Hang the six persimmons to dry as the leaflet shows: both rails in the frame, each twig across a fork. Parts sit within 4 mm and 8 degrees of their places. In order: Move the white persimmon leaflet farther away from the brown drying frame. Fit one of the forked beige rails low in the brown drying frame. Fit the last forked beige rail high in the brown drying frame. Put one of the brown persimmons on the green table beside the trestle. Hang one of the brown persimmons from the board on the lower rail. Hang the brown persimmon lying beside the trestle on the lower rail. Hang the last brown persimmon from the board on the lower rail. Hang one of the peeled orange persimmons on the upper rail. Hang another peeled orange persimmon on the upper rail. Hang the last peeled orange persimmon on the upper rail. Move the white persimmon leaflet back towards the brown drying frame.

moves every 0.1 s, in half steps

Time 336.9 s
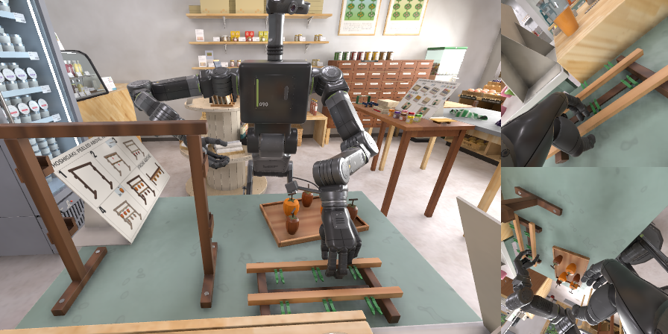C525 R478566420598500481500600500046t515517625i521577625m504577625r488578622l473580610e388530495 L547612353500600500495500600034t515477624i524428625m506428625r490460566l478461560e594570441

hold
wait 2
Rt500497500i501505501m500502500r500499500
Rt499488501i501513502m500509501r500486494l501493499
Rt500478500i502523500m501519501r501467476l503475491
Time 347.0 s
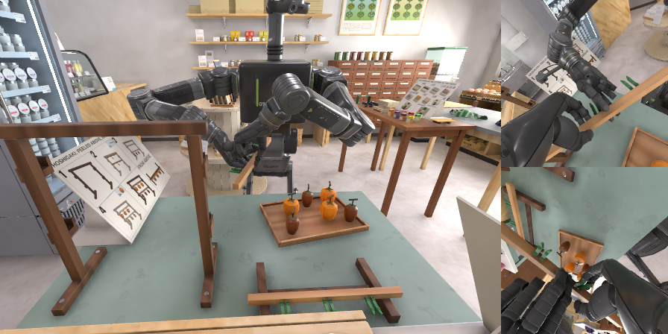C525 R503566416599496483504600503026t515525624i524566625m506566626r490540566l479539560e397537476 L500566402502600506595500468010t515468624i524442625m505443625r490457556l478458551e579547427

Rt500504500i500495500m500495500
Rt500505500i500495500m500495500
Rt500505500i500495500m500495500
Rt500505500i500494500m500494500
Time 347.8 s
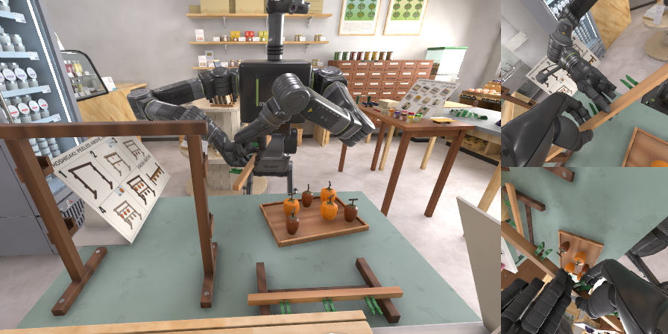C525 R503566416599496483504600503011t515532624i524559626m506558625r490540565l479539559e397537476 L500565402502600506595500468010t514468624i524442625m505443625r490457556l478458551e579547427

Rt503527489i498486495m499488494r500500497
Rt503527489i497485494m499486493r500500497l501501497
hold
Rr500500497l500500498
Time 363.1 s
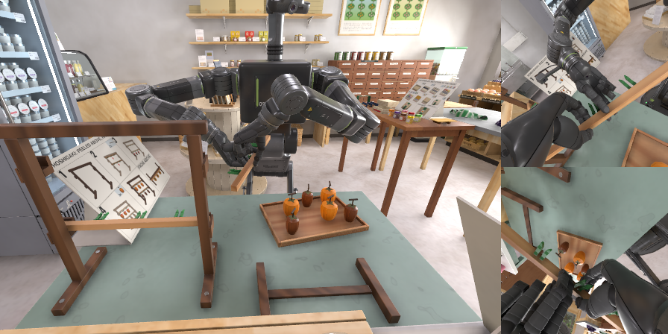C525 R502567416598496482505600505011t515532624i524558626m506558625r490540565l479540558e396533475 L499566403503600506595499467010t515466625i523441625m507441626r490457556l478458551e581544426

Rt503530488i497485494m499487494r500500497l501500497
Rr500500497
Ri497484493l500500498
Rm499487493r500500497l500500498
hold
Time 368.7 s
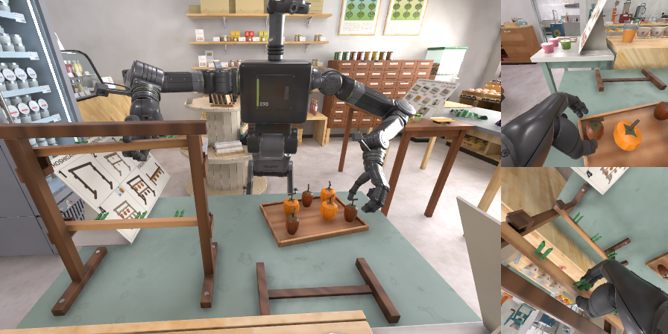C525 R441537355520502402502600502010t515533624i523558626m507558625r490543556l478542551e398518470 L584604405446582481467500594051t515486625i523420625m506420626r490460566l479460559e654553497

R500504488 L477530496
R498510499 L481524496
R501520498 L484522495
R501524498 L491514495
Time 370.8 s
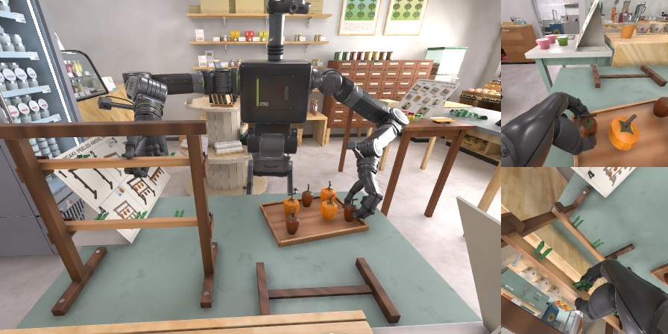C525 R440545355520502402497600502017t515529624i524561626m508560625r490543556l478542551e398520469 L581609404447582481466500594035t515480625i524429625m506430626r490460566l479460559e650562496

Rt500493500i500509500m500509501r500498504l501498502 Lt501484496i499502499m500504497r500500497l500500497
Rt500487500i500513500m499513501r500499503l500499503 Li499506499m500507498
Rt500485500i500516500m499516500r500498507l500498506 Li499508498m500509497r500500497l501499498
Rt500491500r500500504 Lt501487497i499509498m500510497r500500497l501499498
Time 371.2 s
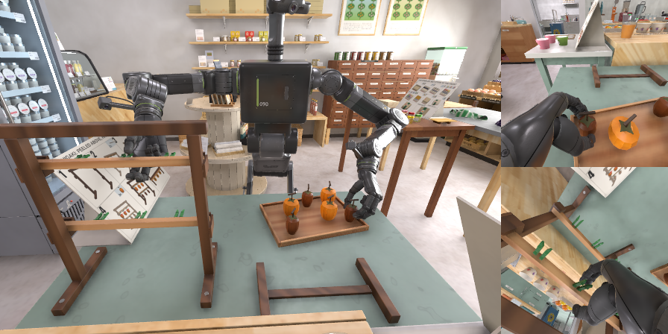C525 R440545355520502402497600502045t515515625i524576626m507576625r490541561l478540556e398520469 L581609404447582481466500594032t515477624i523429625m507430625r490460562l479460556e650562496

Rm500506500r500500504l500500503 Ll501499498
Rr500500502l501500502 Li499507499m499508498r500500497l500500498
Rm500501500r500500502
Lt501486497r500499497l500500498
Rr500499501l500500501
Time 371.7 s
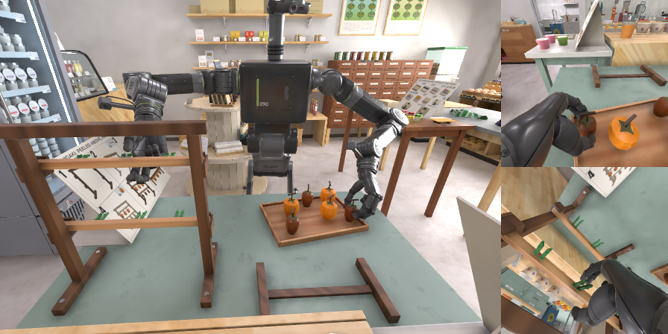C525 R440545355520502402497600502051t515514624i524579626m507580625r490541565l479539559e398520469 L581609404447582481466500594032t515477624i523430625m506430625r490459558l479459553e650562496

Rr500499501
Lr500499498l500499499
hold
Rr500500501
Lr499499499l500500499
hold
L499496502
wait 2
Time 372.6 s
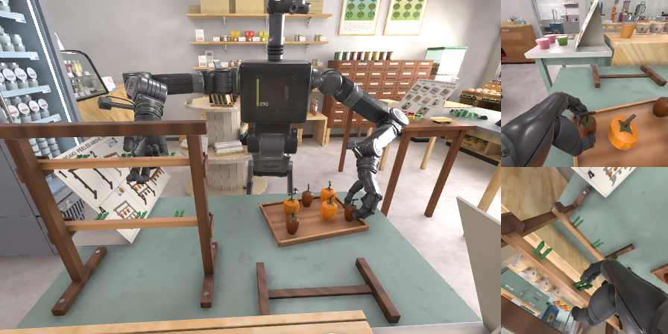C525 R440545355520502402497600502051t515514624i524579626m507580625r490540566l479540559e398520469 L580609404446582481466500594032t515477624i523430625m506430625r490458556l478459551e650562496

hold
L499476502
R499498506 L497454498502498501500
R493498533 L488442481508488498500
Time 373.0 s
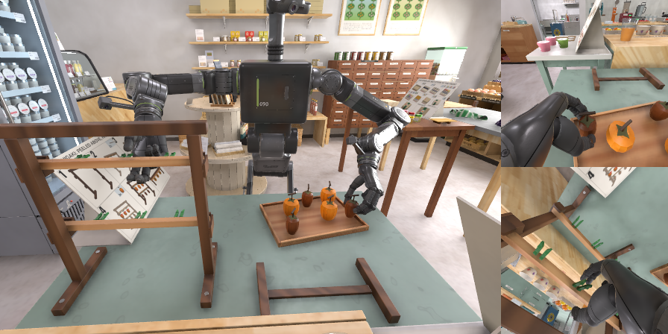C525 R440545356520502402497600502051t515514624i524579626m507580625r490540566l479540559e398520470 L580604404447582481465499594032t515477624i523430625m506430625r490458556l478459551e650560495

R489498563501502498500 L475446463516478493500
R494502578507506483500 L459466446524466491500
R504508572516508465500 L451486437528460488500
R519514548526512448500 L444500426522454490500e379562374
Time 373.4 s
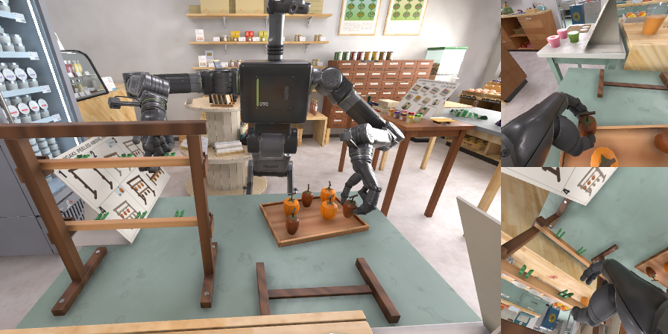C525 R439547370516506402513599509051t515514624i524579626m507580625r490540566l479540559e393521480 L573598393456588483444488582032t515477624i523430625m506430625r490458556l478459551e638572478

R528516523532514437500 L441502419512450491500t500486497r500499500e374544386
R537516512535516432500 L439504418496450495500e380534412
R536516509534518434500 L440506424480452498500e391530441
R537516512535518435500 L445514431469458498500e405528464
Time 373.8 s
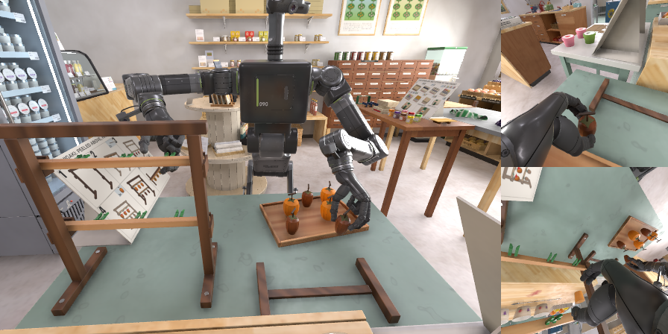C525 R446551372511524404556578526051t515514624i524579626m507580625r490540566l479540559e393522480 L561600376467588466419492559032t515477624i523430625m506430625r490457556l478459551e614579460

R536516514535518435500 L453522442468464500500e417526480
R534516513537520436500 L470536464477476500500e446522497
R536516509538520439500 L488546484
R538518510540520440500 L501538498496496500500
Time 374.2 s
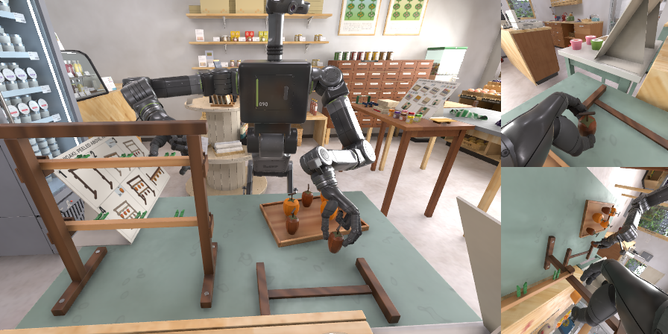C525 R453556375513544411587538532051t515514624i524579626m507580625r490540566l479540559e394525478 L556607368473583451412499547032t515477624i523430625m506430625r490457556l478459551e602583457

R538518510540520440500
R535518511540520440500
R537522512541522441500
R538522510543522442500
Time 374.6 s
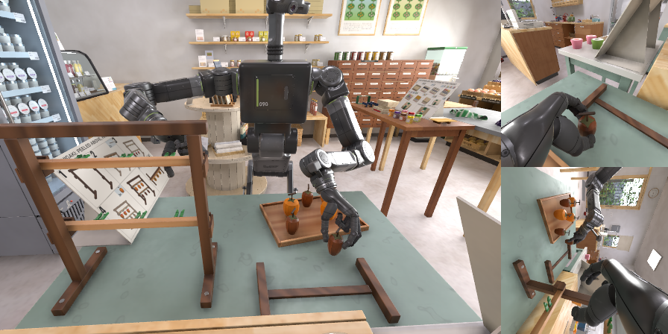C525 R460561377523561424597490521051t515514624i524579626m507580625r490540566l479540559e395530477 L556608368473582450412500547032t515477624i523430625m506430625r490457556l478459551e602584458

R540522511545522443500
R540522511547522444500
R540524511546522445500
R541526512547522446500
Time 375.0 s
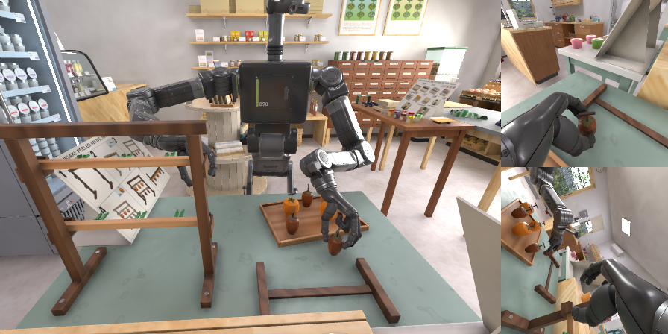C525 R468567380539572442587450497051t515514624i524579626m507580625r490540566l479540559e396536476 L556608368473582450412500547032t515477624i523430625m506430625r490457556l478459551e602584458

R541528512549522447500
R544530512551522448500
R548534514552522449500
R551536516553522452500
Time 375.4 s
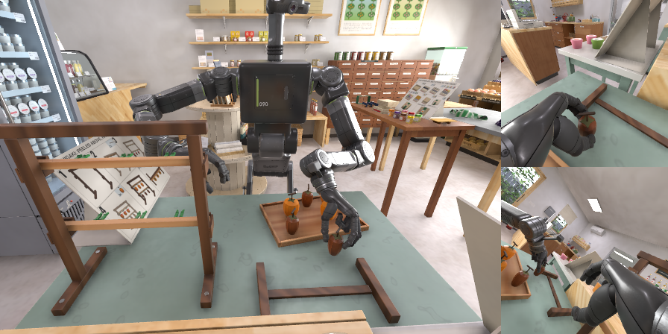C525 R478573383557572461562431462051t515514624i524579626m507580625r490540566l479540559e398542476 L556608368473582450412500547032t515477624i523430625m506430625r490457556l478459551e602584458

R553538517555524453500
R557540517555528458500
R561542519557532461500
R563542523554538467500
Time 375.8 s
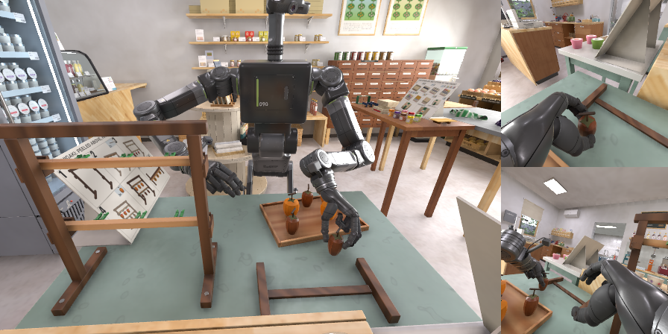C525 R490582387571566476530440426051t515514624i524579626m507580625r490540566l479540559e400549475 L556608368473582450412500547032t515477624i523430625m506430625r490457556l478459551e602584458

R565542524554544471500
R567546525552548475500
R569546524551548476500
R569548524551550476500 L502498501
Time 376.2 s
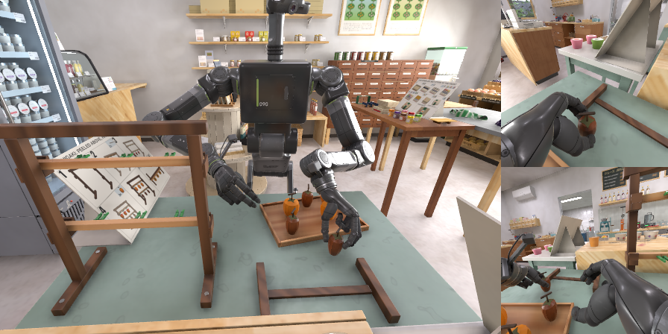C525 R503591392575561475493469405051t515514624i524579626m507580625r490540566l479540559e406559475 L556608368473582450412500547032t515477624i523430625m506430625r490457556l478459551e602584458

R569546524549550475500
R560540523543546478500
R547530518532538484500
R524514510517522491500
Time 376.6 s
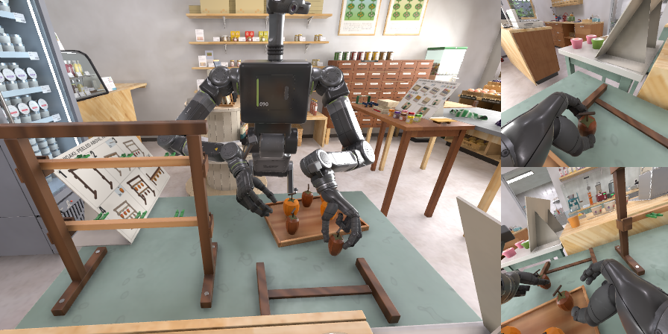C525 R514599396575558469463499407051t515514624i524579626m507580625r490540566l479540559e419575475 L556608368473582450412500547032t515477624i523430625m506430625r490457556l478459551e602584458

hold
hold
hold
L501506503493504500500
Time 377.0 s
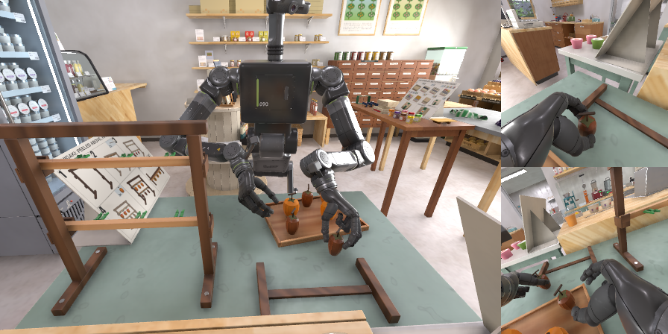C525 R515599396575558469462500408051t515514624i524579626m507580625r490540566l479540559e421577475 L556608368473582450412500547032t515477624i523430625m506430625r490457556l478459551e602584458

L502516504486508501500
L502520504487508502500
R501498503 L501514503492504502500
L501508503
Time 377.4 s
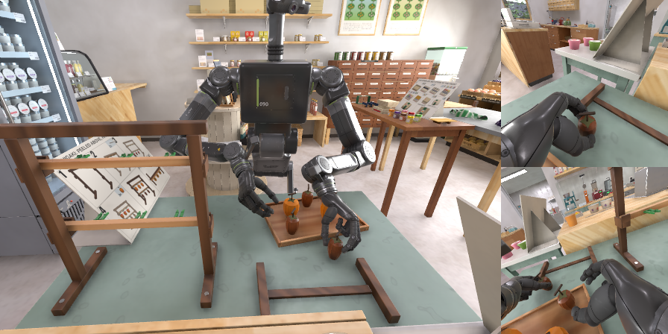C525 R515599396575558469462500408051t515514624i524579626m507580625r490540566l479540559e421576475 L556611368470578445414503551032t515477624i523430625m506430625r490457556l478459551e605586462

hold
hold
R524514491 Lt500493499i500503499m500503499
R548530481501498498500 L502502501503500499500t500501500i500501500m500501500
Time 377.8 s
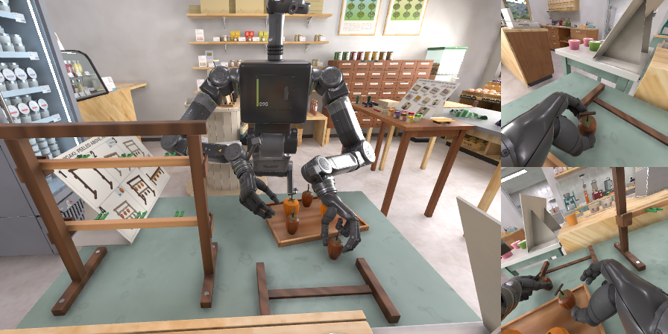C525 R517601395576558469462500407051t515514624i524579626m507580625r490540566l479540559e422577474 L556611368470578445414503551032t515477624i524430625m506430625r490457556l478459551e605586462

R559538479 Li500499500m500499500
R551536479 Lt500501500i500498500m500498500
R544530484e544516484 Lt500501500i500498500m500497500
R535522488 Lt500502500i500497500m500497500
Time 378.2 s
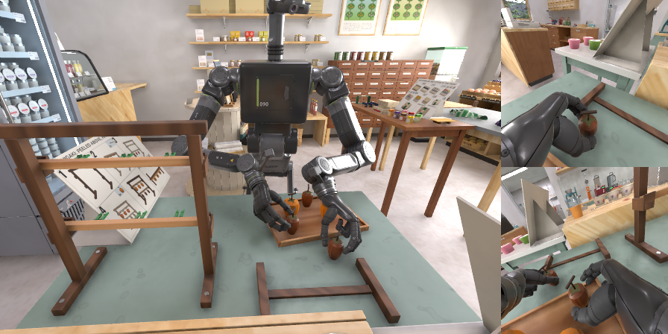C525 R528608391576557470463501407051t515514624i524579626m507580625r490540566l479540559e433582471 L556612368470579446414503551038t516480625i524427625m506428625r490457556l478459551e605586462

R520510493 L499496502t499508500i500493500m500492500r500502503l500501503
L501490505497500501500t499507500r500501503
L509470521t500504500r500502506l501502506
L520446537498502499500r500500504l501501504e536490509
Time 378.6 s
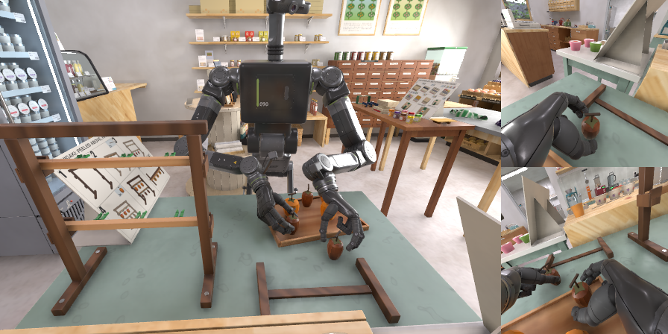C525 R529609390576557470463501407051t515514624i524579626m507580625r490540566l479540559e436583470 L557608371470578445414503551051t515486625i524421625m506420626r490459561l478461556e606586463

L529424542499510495500r500500503e553480508
L536412537498520487500r500500502l500500502e567468504
L543402525499532478500r500500502e578450497
L548394514500540472500r500500502l500500502e584432491
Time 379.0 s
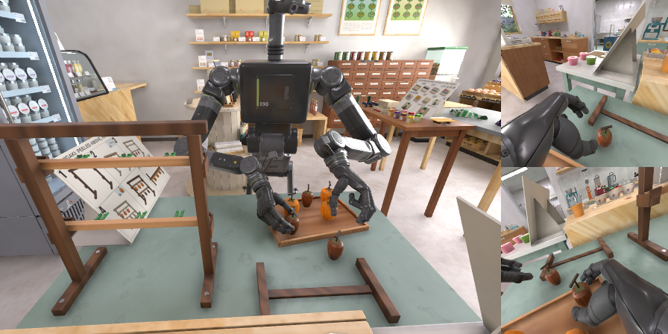C525 R529609390576557470463501407051t515514624i524579626m507580625r490540566l479540559e436583470 L565591377470581449424512564051t515486625i524420625m506420626r490459564l478461558e619580464

L550390506503540471500r500500502e578424485
L548392505507532476500l501500501e563426483
L548392505510522483500r500501501e549430480
L547390507510512490500e539434481
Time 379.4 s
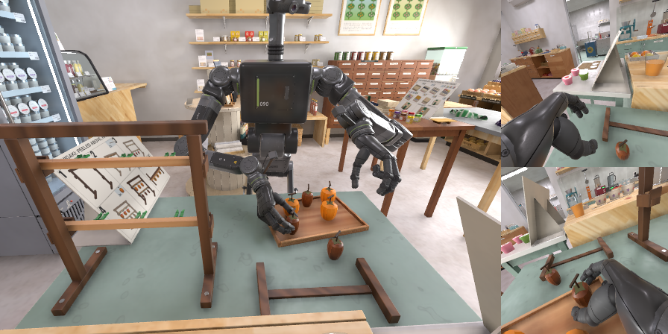C525 R529609390576557470463501407051t515514624i524579626m507580625r490540566l479540559e436583470 L575570378473587459441519578051t515486625i524420625m506420626r490459566l479461559e632565461

L549390508510506499500
L550390506511500504500
L550394506512494511500
L549394508511490518500
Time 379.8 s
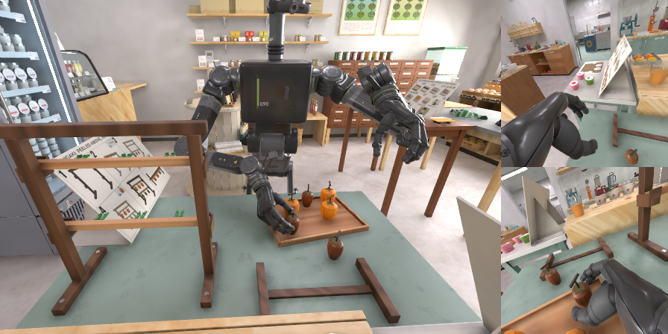C525 R529609390576557470463501407051t515514624i524579626m507580625r490540566l479540559e436583470 L585548380469589465439510579051t515486625i524420625m506420626r490460566l479461559e637554457

L543408509510488519500
L534426506506490517500
L519456504503494511500
hold
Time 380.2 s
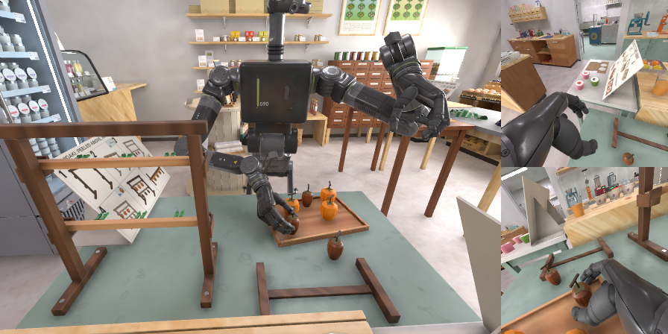C525 R529609390576557470463501407051t515514624i524579626m507580625r490540566l479540559e436583470 L591536381462586467434500576051t515486625i524420625m506420626r490460566l479461559e638547454

hold
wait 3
R496496502 L495498501
hold
L496496502
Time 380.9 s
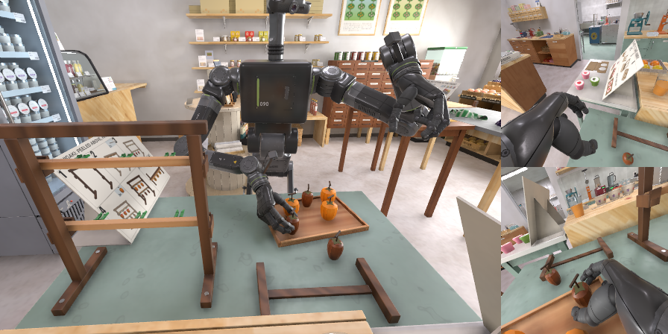C525 R529609390576557470463501407051t515514624i524579626m507580625r490540566l479540559e436583470 L591536381462586467434500575051t515486625i524420625m506420626r490460566l479461559e637547454

L498496503
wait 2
Rt500506500i500494500m500494500
Rt500511500i500488500m500489500
Rt500512500i500487500m500488500
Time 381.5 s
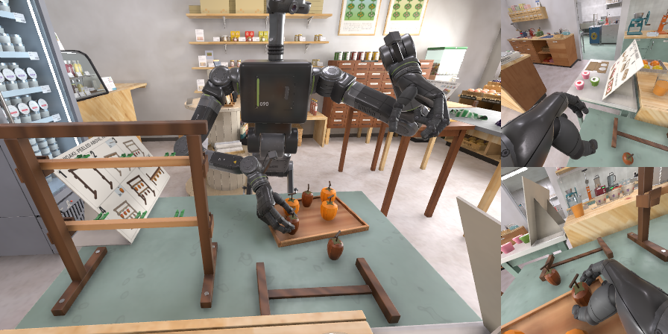C525 R529609390576557470463501407040t515519625i524573626m507574625r490540566l479540559e436583470 L591536381462586467434500575051t515486625i524420625m506420626r490460566l479461559e637547454

Rt500511500i500493500m500488500
Rt500503499i500498499m500499499
Rt501509498i499496498m499498498r500500498l500500498
Rt501515496i499494498m499496497r500500497
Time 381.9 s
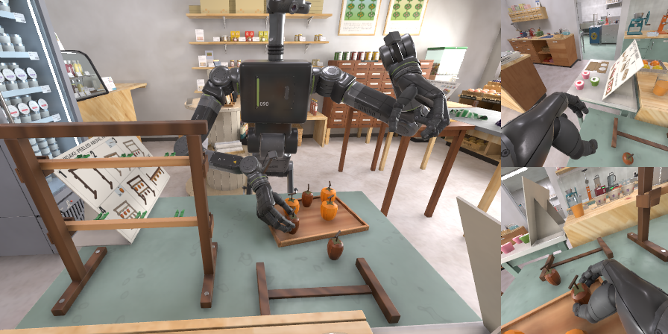C525 R529609390576557470463501407035t515520625i524570626m507571626r490540566l479540559e436583470 L591536381462586467434500575051t515486625i524420625m506420626r490460566l479461559e637547454

Ri499493498m499494497l501500497
Rt501515497i499491498m500492498r500500497
Rr500500497l501501498
Rr500500497l500500498
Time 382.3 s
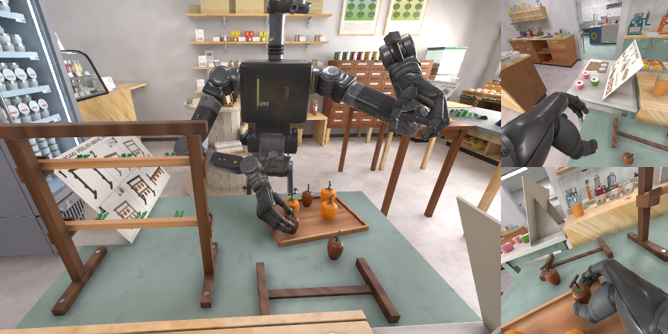C525 R529609390576557470463501407032t515522624i524569625m506570625r490540562l479540556e436583470 L591536381462586467434500575051t515486625i524420625m506420626r490460566l479461559e637547454

Rr500500497l500500498
hold
R499494502r500501497l500501498
R497474501
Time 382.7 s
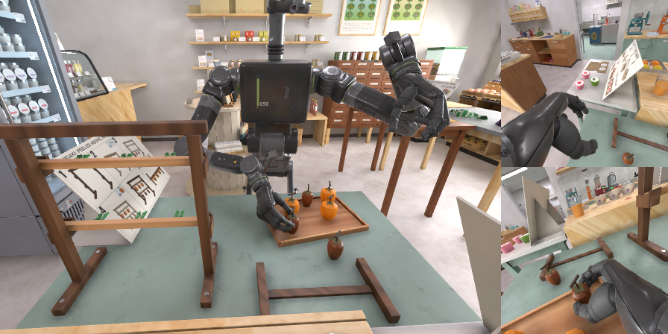C525 R529609390576558470463501407032t515522624i524569625m506570625r490541558l479540553e436583470 L591536381462586467434500575051t515486625i524420625m506420626r490460566l479461559e637547454

R493450500502502501500
R470436496512510503500r499501498l500501498
R441438494524518507500e468458468
R415452488534526508500e464450467 Le504494500
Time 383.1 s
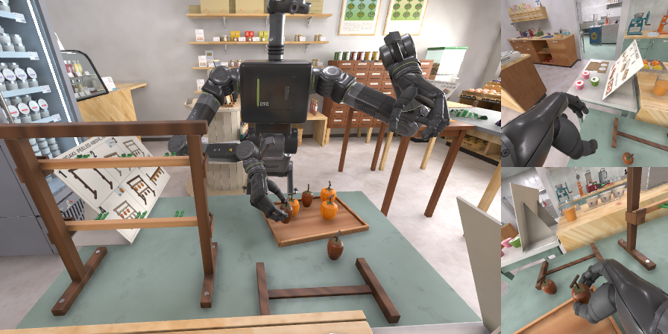C525 R521598389571563470454509411032t515522624i524568625m506570625r490542556l478542551e432578466 L591536381462586467434500575051t515486625i524420625m506420626r490460566l479461559e637547454

R400468486541532510500e468452472
R392478483540536511500e473458479
R388480486533540510500e474464485
R384480486520544509500e471472497
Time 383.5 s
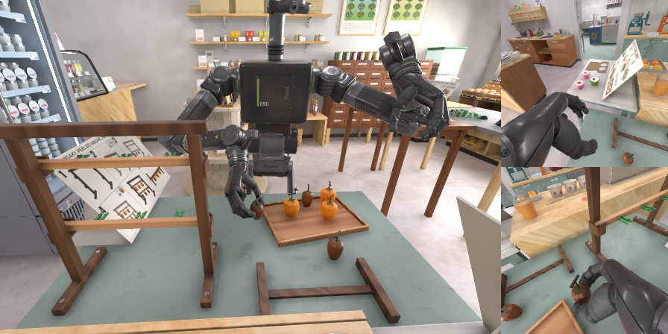C525 R499594385559575470432525431032t515522624i524568625m506570625r490542556l478542551e426569462 L591536381462586467434500575051t515486625i524420625m506420626r490460566l479461559e638547454

R387482488507544508500e470482508
R389482489491544508500e469492521
R390484490479546509500e469500530
R398486492467546509500e473506538
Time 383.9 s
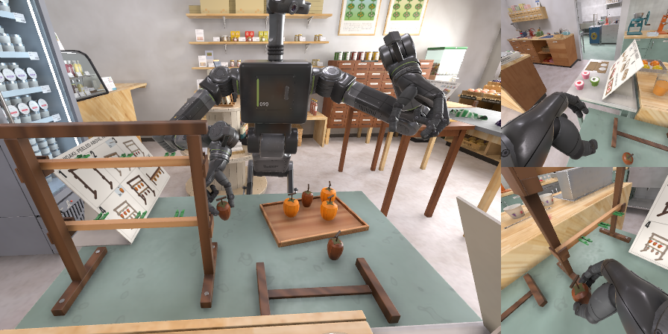C525 R477591382542574448413517453032t515522624i524569625m506570625r490542556l478542551e419567466 L591536381462586467434500575051t515486625i524420625m506420626r490460566l479461559e638547454

R405490493463544508500e480512539
R412490493460540509500e486516536
R417492484460538509500e495516525
R439496465470528508500e508512502
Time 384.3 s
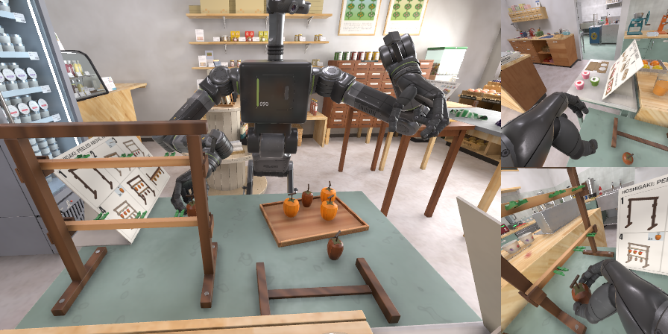C525 R458589378520558421403502476032t515522624i524569625m506570625r490542556l478542551e416570473 L591536381462586467434500575051t515486625i524420625m506420626r490460566l479461559e638547454

R466498450482518503500e519508483
R490498462
hold
Rt500515497r500501500
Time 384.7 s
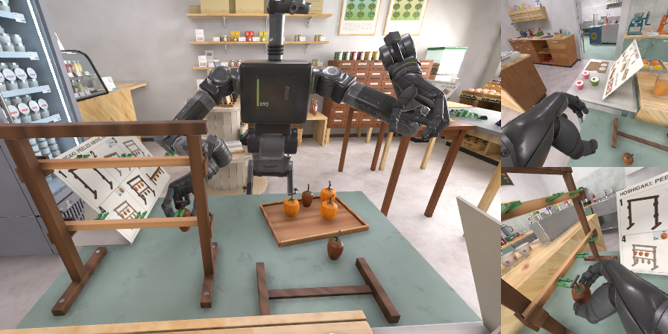C525 R456589371516554417402500481032t515522624i524568625m506570625r490542556l478542551e419571470 L591536380462586467434500575051t515486625i524420625m506420626r490460566l479461559e638547454

hold
R498498503
hold
R498498499
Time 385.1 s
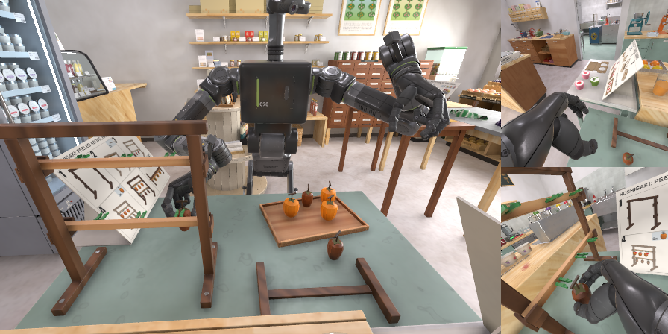C525 R456589371516554418402500481032t514522624i524568625m506570625r490543556l478542551e418571470 L591536381462586467434500575051t515486625i524420625m506420626r490460566l479461559e638547454

R500498488501500503500
R501496478
R502498473502500501500
R502498473
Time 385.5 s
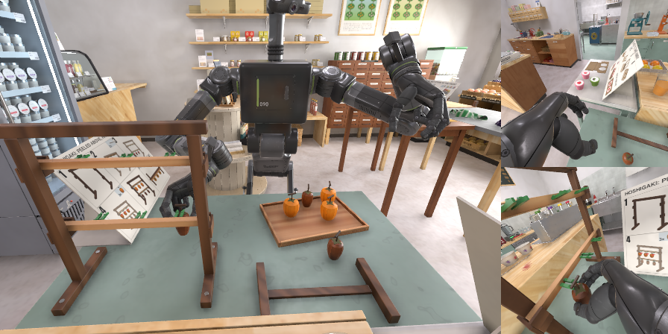C525 R456589366515555418402499481032t514522624i524568625m506570625r490543556l478542551e421571468 L591536381462586467434500575051t515486625i524420625m506420626r490460566l479461559e638547454

R501500475
R500502479
R500508488
R500512496
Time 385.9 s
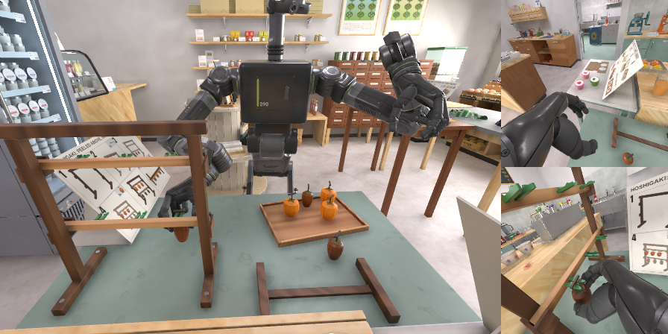C525 R457590362515555418402499481032t514522624i524568625m506570625r490543556l478542551e423571465 L591536381462586467434500575051t515486625i524420625m506420626r490460566l479461559e638547454

R498510499
hold
hold
Rt502511498i499494499m500495498
R499500502497500501500t501504500i500498500m500498500
